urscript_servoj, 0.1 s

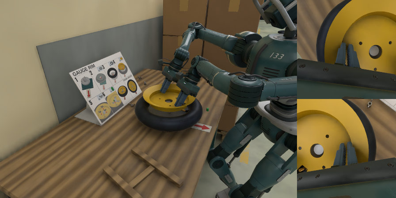R joints 115 60 -121 122 -109 59 -122, 479 -239 127, 47 6 -88, 17 -99 2, 7. L joints 91 1 -92 95 -117 94 -79, 455 -72 128, 46 7 -89, 13 -99 -1, 7. Torso joints 345. Base. Camera 744 657 584, -18 -86 -48, -98 21 -2
servoj([2.0059, 1.0439, -2.1169, 2.1258, -1.9094, 1.0328, -2.1339]) # right
rq_move(240) # right
servoj([1.5828, 0.0186, -1.6072, 1.6612, -2.0340, 1.6374, -1.3806]) # left
rq_move(240) # left
set_torso([0.345])
set_base([0.000, 0.000, 0.0000])

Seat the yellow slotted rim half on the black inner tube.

servoj([2.0128, 1.0521, -2.1248, 2.1183, -1.9332, 1.0609, -2.1275]) # right
rq_move(223) # right
servoj([1.5877, 0.0298, -1.6150, 1.6658, -2.0199, 1.6706, -1.3829]) # left
rq_move(223) # left
set_base([0.000, 0.000, -0.0004])
